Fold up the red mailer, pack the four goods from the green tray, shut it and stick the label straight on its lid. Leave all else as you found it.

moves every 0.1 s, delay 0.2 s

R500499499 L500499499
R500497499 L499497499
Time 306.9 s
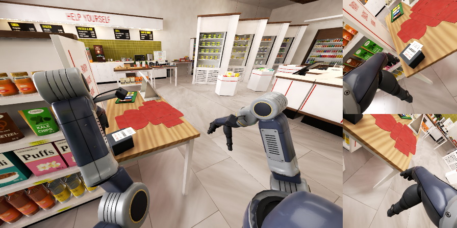C529 R555582343500600500457500590096t515488623i521606624m504606625r487607622l472604602e599597297 L440564330500600500543500410096t515512623i521394624m504394625r487393622l472396602e474580280 E475529

R499490499e500491500 L499491498e500491500
R499482498e500483500 L499483498e500483500
R499476498e500478501 L500476498e500478501
R500475498e500477502 L500475498e499477501
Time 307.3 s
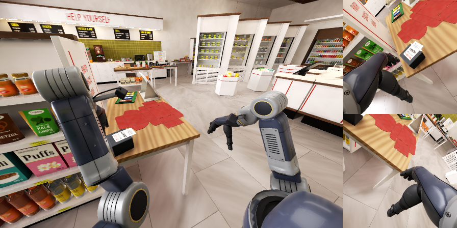C529 R555582343500600500457500590096t515488623i521606624m504606625r487607622l472604602e599596297 L440564330500600500543500410096t515512623i521394624m504394625r487393622l472396602e474579280 E475529

R500477499e500479501 L499477499e499478501
R499479499e499480501 L499480499e500480500
R499479499e499480500 L500480499e500480500
R500479498e500480499 L500480498e500480500
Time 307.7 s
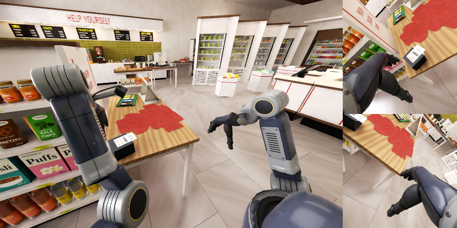C529 R555581343500600500457500590096t515488623i521606624m504606625r487607622l472604602e599595298 L440563330500600500543500410096t515512623i521394624m504394625r487393622l472396602e474578281 E475529

R500483498e500484498 L500483498e501483499
R499490499e499491497 L500490498e501490499
hold
hold
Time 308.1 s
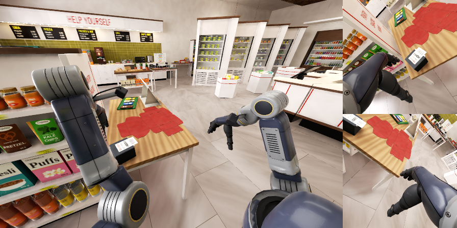C529 R555582343500600500457500590096t515488623i521606624m504606625r487607622l472604602e599597297 L441564330500600500543500410096t515512623i521394624m504394625r487393622l472396602e474580281 E475529

hold
hold
hold
R500499498 B500499501
B499495503
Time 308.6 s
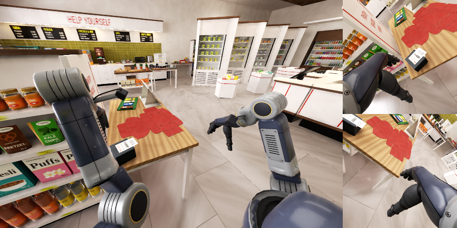C529 R555583344500600500457500590096t515488623i521606624m504606625r487607622l472604602e599597297 L440564330500600500543500410096t515512623i521394624m504394625r487393622l472396602e474580280 E475529

B497490505
B496485508
B495481511
L500499499 B494476514
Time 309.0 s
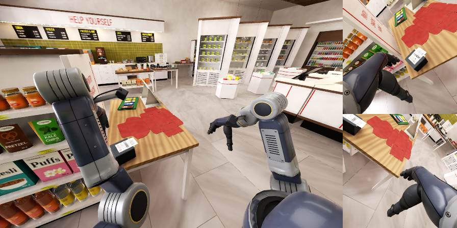C529 R556582343500600500457500590096t515488623i521606624m504606625r487607622l472604602e599597296 L441565330500600500543500410096t515512623i521394624m504394625r487393622l472396602e474580280 E475529

B492471517
B491467519
B491463521
B490459524
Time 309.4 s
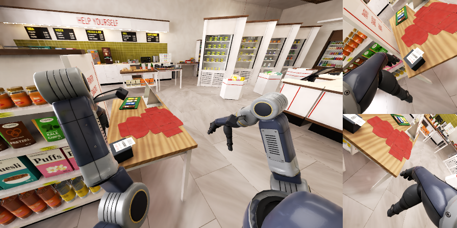C529 R556583343500600500457500590096t515488623i521606624m504606625r487607622l472604602e599597296 L441564330500600500543500410096t515512623i521394624m504394625r487393622l472396602e475580280 E475529

B489455526
B488452528
B487448530
B487445532
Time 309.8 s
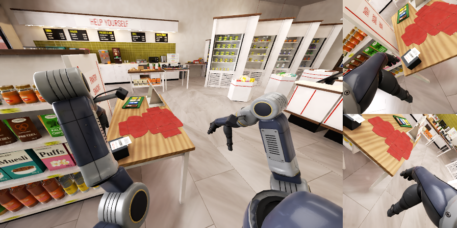C529 R556583344500600500457500590096t515488623i521606624m504606625r487607622l472604602e599597297 L441564330500600500543500410096t515512623i521394624m504394625r487393622l472396602e474580280 E475529

B486443533
B486441534
B485438535
B485436536
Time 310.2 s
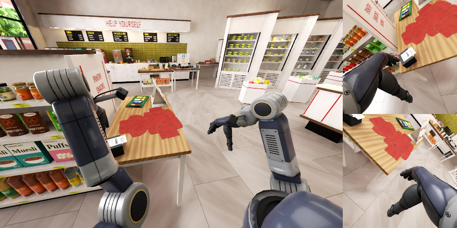C529 R555583344500600500457500590096t515488623i521606624m504606625r487607622l472604602e599597297 L440564330500600500543500410096t515512623i521394624m504394625r487393622l472396602e474580280 E475529

B484435537
B484434538
B484434539
B485433539
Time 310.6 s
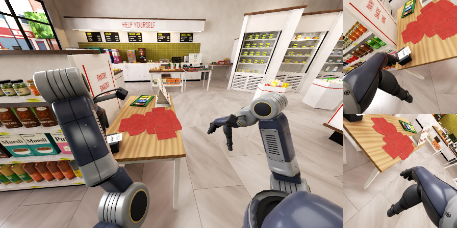C529 R555583344500600500457500590096t515488623i521606624m504606625r487607622l472604602e599597297 L440564330500600500543500410096t515512623i521394624m504394625r487393622l472396602e474580280 E475529

B484433538
B484434538
B485435538
B485435537
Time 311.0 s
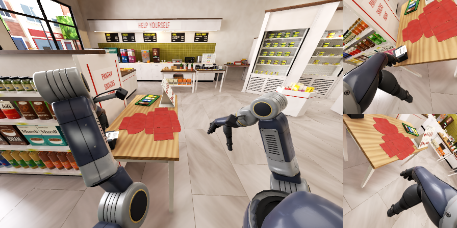C529 R555583344500600500457500590096t515488623i521606624m504606625r487607622l472604602e598597297 L440564330500600500543500410096t515512623i521394624m504394625r487393622l472396602e474580280 E475529

B485437536
B485439535
B486441534
B486443533
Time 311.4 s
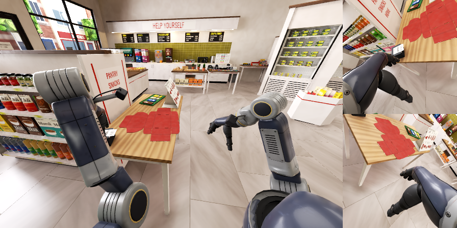C529 R555583344500600500457500590096t515488623i521606624m504606625r487607622l472604602e598597297 L440564330500600500543500410096t515512623i521394624m504394625r487393622l472396602e474580280 E475529

B487446531
B488450529
B488453527
B489456525
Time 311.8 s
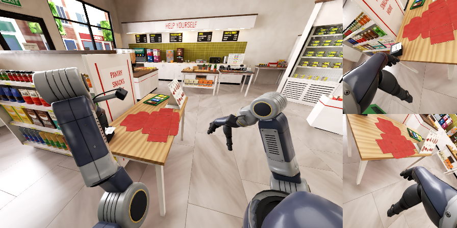C529 R555583344500600500457500590096t515488623i521606624m504606625r487607622l472604602e598597297 L440564330500600500543500410096t515512623i521394624m504394625r487393622l472396602e473580280 E475529

B490460523
B491465521
B492469518
B493473516
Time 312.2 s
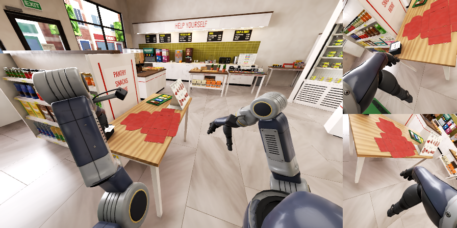C529 R555583343500600500457500590096t515488623i521606624m504606625r487607622l472604602e598597297 L440564330500600500543500410096t515512623i521394624m504394625r487393622l472396602e473580280 E475529

B494477513
B495482510
B497487507
B498492505
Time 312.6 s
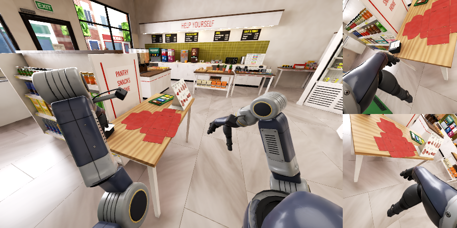C529 R555583343500600500457500590096t515488623i521606624m504606625r487607622l472604602e598597297 L440564330500600500543500410096t515512623i521394624m504394625r487393622l472396602e473580280 E475529

hold
B500497502
B502494504
B503488508
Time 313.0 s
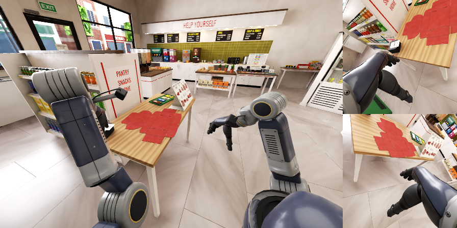C529 R555582343500600500457500590096t515488623i521606624m504606625r487607622l472604602e599597297 L440564330500600500543500410096t515512623i521394624m504394625r487393622l472396602e474580280 E475529

B504482510
B505477513
B506472517
B507468520
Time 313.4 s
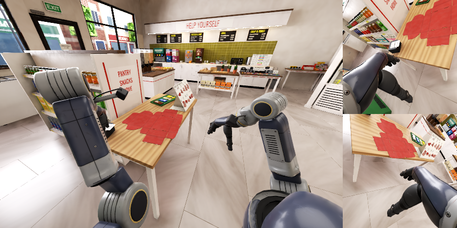C529 R556583344500600500457500590096t515488623i521606624m504606625r487607622l472604602e599597297 L441564330500600500543500410096t515512623i521394624m504394625r487393622l472396602e474580280 E475529

B509463522
B510459524
B511455527
B512452530
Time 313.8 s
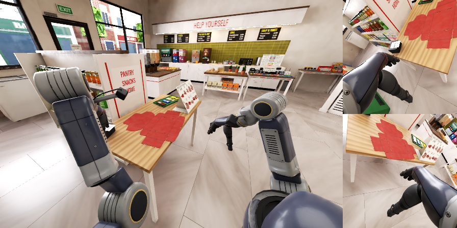C529 R556582344500600500457500590096t515488623i521606624m504606625r487607622l472604602e599597297 L441564331500600500543500410096t515512623i521394624m504394625r487393622l472396602e475580281 E475529

B513448532
B513445533
B514442534
B515440536
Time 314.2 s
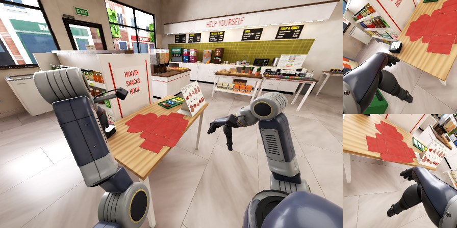C529 R555583344500600500457500590096t515488623i521606624m504606625r487607622l472604602e599597297 L440564330500600500543500410096t515512623i521394624m504394625r487393622l472396602e474580280 E475529

B516439538
B516437538
B516436539
B516435539
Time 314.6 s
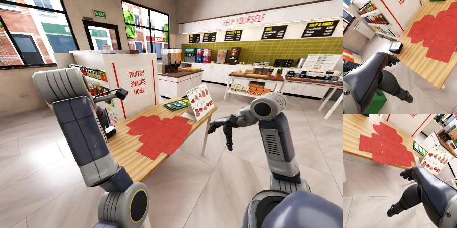C529 R555583344500600500457500590096t515488623i521606624m504606625r487607622l472604602e599597297 L440564330500600500543500410096t515512623i521394624m504394625r487393622l472396602e474580280 E475529

B516435539
B516435539
B517436539
B516437539
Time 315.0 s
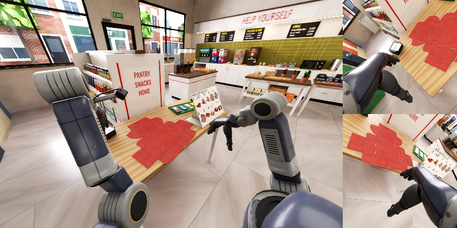C529 R555583344500600500457500590096t515488623i521606624m504606625r487607622l472604602e598597297 L440564330500600500543500410096t515512623i521394624m504394625r487393622l472396602e474580280 E475529

B515438538
B515440536
B515443534
B514445533
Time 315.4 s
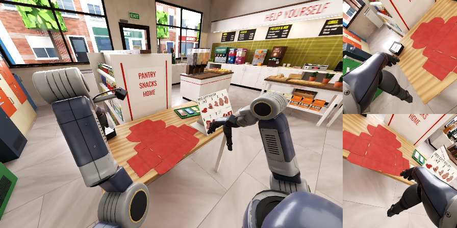C529 R555583343500600500457500590096t515488623i521606624m504606625r487607622l472604602e598597297 L440564330500600500543500410096t515512623i521394624m504394625r487393622l472396602e474580280 E475529

B512448532
B511452529
B511456527
B510459525
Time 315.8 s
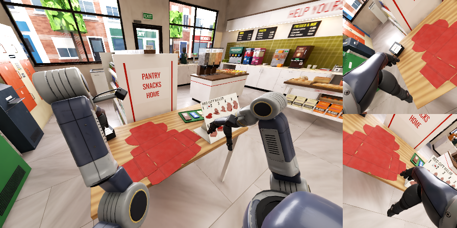C529 R555583343500600500457500590096t515488623i521606624m504606625r487607622l472604602e598597296 L440564330500600500543500410096t515512623i521394624m504394625r487393622l472396602e474580280 E475529

B509463522
B507468519
B506473516
B505478514
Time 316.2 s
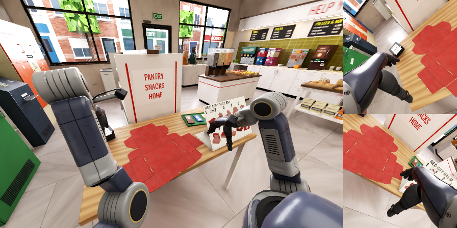C529 R555583343500600500457500590096t515488623i521606624m504606625r487607622l472604602e598596296 L440564330500600500543500410096t515512623i521394624m504394625r487393622l472396602e473580280 E475529

B504483511
B503488507
B502493504
hold
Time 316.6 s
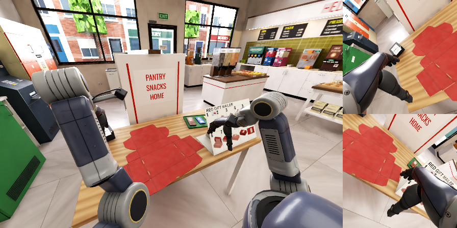C529 R555583343500600500457500590096t515488623i521606624m504606625r487607622l472604602e598597296 L440564330500600500543500410096t515512623i521394624m504394625r487393622l472396602e474580280 E475529

hold
hold
hold
hold
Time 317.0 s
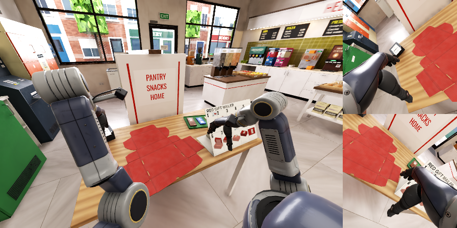C529 R555582343500600500457500590096t515488623i521606624m504606625r487607622l472604602e599597297 L440564330500600500543500410096t515512623i521394624m504394625r487393622l472396602e474580280 E475529

hold
hold
hold
E505505
E526524
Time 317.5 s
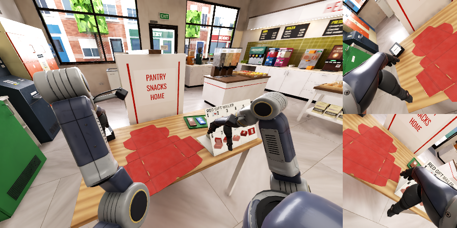C529 R555583343500600500457500590096t515488623i521606624m504606625r487607622l472604602e599597297 L440564330500600500543500410096t515512623i521394624m504394625r487393622l472396602e474580280 E475529

E556551
E581574
E588581
E572567
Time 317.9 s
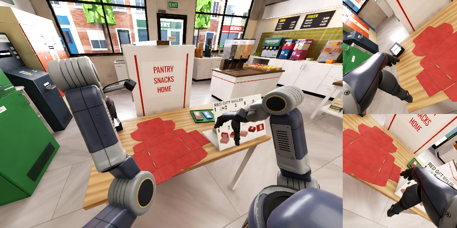C536 R572579336500600500470500595096t515488623i521606624m504606625r487607622l472604602e608593284 L456561339500600500530500405096t515512623i521394624m504394625r487393622l472396602e482576285 E483536

hold
hold
hold
hold
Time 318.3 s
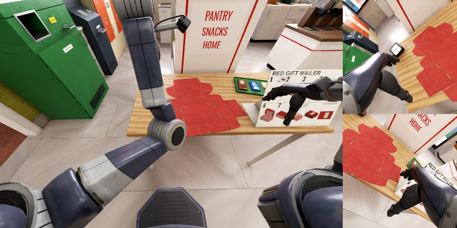C552 R601573316500600500498500600096t515488623i521606624m504606625r487607622l472604602e621587255 L491555352500600500502500400096t515512623i521394624m504394625r487393622l472396602e500570292 E499551

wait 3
L499499499
L499497500501500499500
L498492502504499499500e496500504
L497486504507498498500e491501508
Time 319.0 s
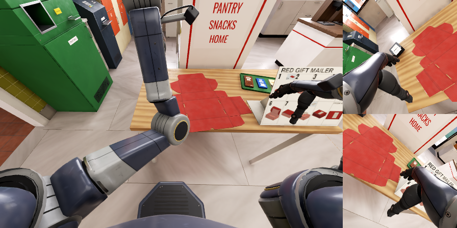C552 R602573315500600500500500600096t515488623i521606624m504606625r487607622l472604602e621587254 L492554352500600500500500400096t515512623i521394624m504394625r487393622l472396602e501570292 E500552

L496481505509498497500e488500511
L496476506511498496500e484500514
L497471506513498495500e479500517
L498468506515498495500e477499517
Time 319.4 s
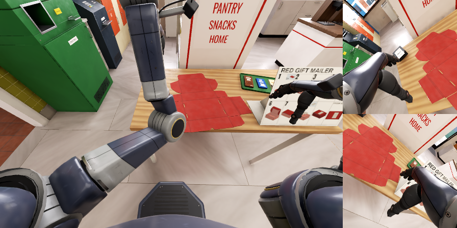C552 R602573315500600500500500600096t515488623i521606624m504606625r487607622l472604602e621587254 L491549354503600509503509400096t515512623i521394624m504394625r487393622l472396602e498570295 E500552

L500467504516499495500e475499517
L503468501516501496500e468501519
L507471498515503497500e465499519
L511478496514504498500e462499517
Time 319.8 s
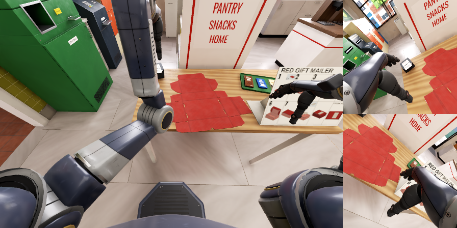C552 R602573315500600500500500600096t515488623i521606624m504606625r487607622l472604602e621587254 L492533358509594534506533406096t515512623i521394624m504394625r487393622l472396602e484569305 E500552

L514486494511505499500e458499516
L516497493508507501500e458497513
L518509492504508502500e457498510
L517521491500508503500e453497508
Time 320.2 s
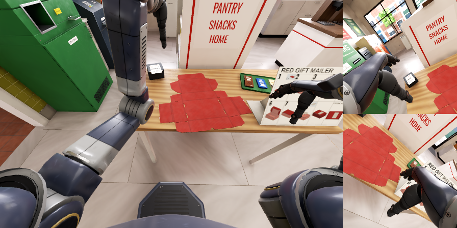C552 R602573315500600500500500600096t515488623i521606624m504606625r487607622l472604602e621587254 L498525358513586550501550414096t515512623i521394624m504394625r487393622l472396602e467568312 E500552

L514533491496507504500e452496505
L509543491492506504500e456497501
L503551490488504504500e458497498
L497557488485502504500e458496496
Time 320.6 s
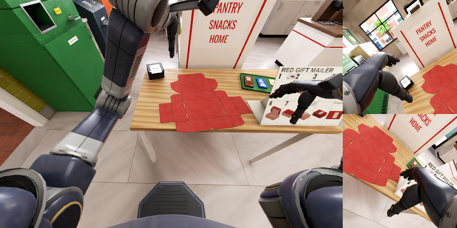C552 R602572315500600500500500600096t515488623i521606624m504606625r487607622l472604602e621587254 L505536354512587548489549413096t515512623i521394624m504394625r487393622l472396602e446566314 E500552

L491560487483500505500e459495494
L487558486482499504500e466495493
L483554484482497503500e470496492
L481549483483496503500e472495491
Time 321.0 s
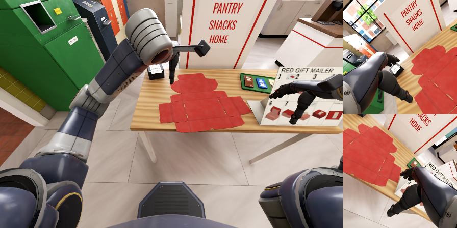C552 R602573315500600500500500600096t515488623i521606624m504606625r487607622l472604602e621587254 L503563349507596526485527405096t515512623i521394624m504394625r487393622l472396602e429565312 E500552

L481542484485495503500e478496492
L483535485487495503500e482498493
L486526487490496502500e486498494
L489517490493497501500e489498495
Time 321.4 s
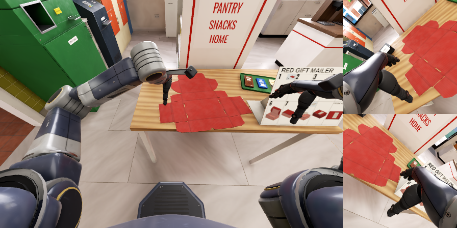C552 R602572315500600500500500600096t515488623i521606624m504606625r487607622l472604602e621586254 L496583341501600502491503400096t515512623i521394624m504394625r487393622l472396602e419563308 E500552

L493510493496498501500e496500498
Le500500500
hold
hold
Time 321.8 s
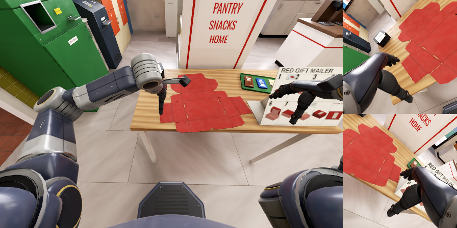C552 R602572315500600500500500600096t515488623i521606624m504606625r487607622l472604602e621587254 L492590337499600493495493400096t515512623i521394624m504394625r487393622l472396602e416563307 E500552

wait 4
L498499498
hold
hold
hold
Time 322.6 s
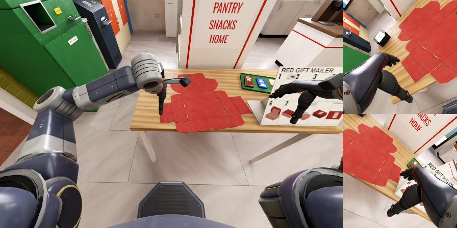C552 R602572315500600500500500600096t515488623i521606624m504606625r487607622l472604602e621587254 L492590337499600493495493400096t515512623i521394624m504394625r487393622l472396602e416562307 E500552

R499504510500499499500t500503501i500498501m500499500r500498500l500498501e503495496
R499509522499497498500t500510503i500495502m500497501r500495500l500497502e507488492
R500511525499497497500t500502501i500498501m500499500e508485493
R500511525499497497500t500512503i500493502m500495500r500495500l500497502e507485497 L499500500r500503500l500502501
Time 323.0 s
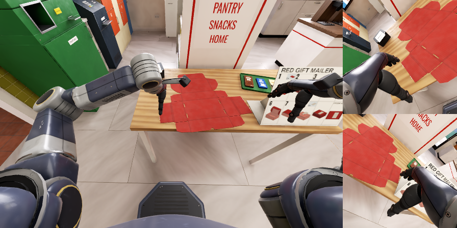C552 R602575320501600499498501600096t515491624i521604625m504605625r488604622l472603603e623584252 L492590337499600493495493400096t515512623i521394624m504394625r487393622l472396602e416563307 E500552

R500511525500497497500t500501500i500499500m500498500l500499501e503490504 L500504504t500494502i500503501m500502500
R499511525500497497500t500502500i500497500m500496500r500495500l500497502e499496511 L500508508t500497501m500503500r500503500
R499511526500497497500i500498499m500496500l500497502e497499515 L500510510t500494502i500503501m500502500r500503500l500501501
R499511526500497497500t500500499r500495500l500496502e497499516 L500510510500501500500t500483503i500510502m500507500r500504500l500503502
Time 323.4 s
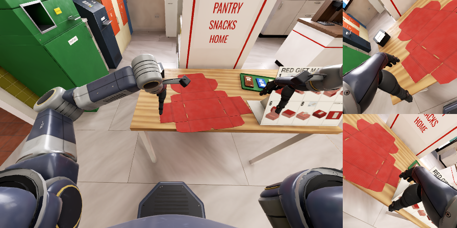C552 R602580331506600497493503600088t515497625i521599626m504602626r488599622l472600605e624580254 L492592339499600493495493400096t515509624i521397625m504395625r488396622l472398603e416564307 E500552

R499511525499496497500t500502499i500497499m500496499 L500510510t500497500i500504500m500501500l500502501
R499510524499496497500i500496500m500496500r500495500l501496502 L500510510t500492501i500505501m500503500r500504500l500504502
R499511525500497497500t500504500i500495500m500495500r500497500 L500510510500500499500t500506498i500499499m500503500r500503500l500502501
R500512525500497497500t500505500i500494500m500495500r500495500l500496502 L501510510t500499500i500501500m500503500r500505500l500503501
